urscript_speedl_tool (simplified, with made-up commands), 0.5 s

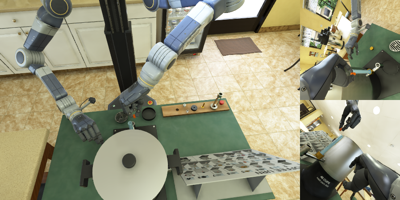R -219 622 242, 48 61 -63, 53 -77 -34, 30, tips 15 15 124, 15 78 125, 7 44 74, -10 40 66, -21 39 59. L -69 503 301, 6 93 -37, 99 0 14, 0, tips 15 -35 124, 16 -56 125, 7 -44 66, -10 -41 59, -21 -41 54. Base. Camera 807, -1 81 59, 100 2 0

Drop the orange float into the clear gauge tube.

right: speedl(in_tool([0.000, 0.000, 0.000, 0.00, 0.00, 0.00]), a=5)
right: rq_move(175)
right: set_thumb([0.000, 0.000, 0.000])
right: set_index([0.000, 0.000, 0.000])
right: set_middle([0.000, 0.000, 0.000])
right: set_ring([0.000, 0.000, 0.000])
right: set_little([0.000, 0.000, 0.000])
left: speedl(in_tool([-0.026, -0.040, 0.006, -0.04, -0.08, -0.07]), a=5)
left: rq_move(255)
left: set_thumb([0.000, 0.000, 0.000])
left: set_index([0.000, 0.000, 0.000])
left: set_middle([0.000, 0.000, 0.000])
left: set_ring([0.000, 0.000, 0.000])
left: set_little([0.000, 0.000, 0.000])
set_base([0.000, 0.000, 0.000])
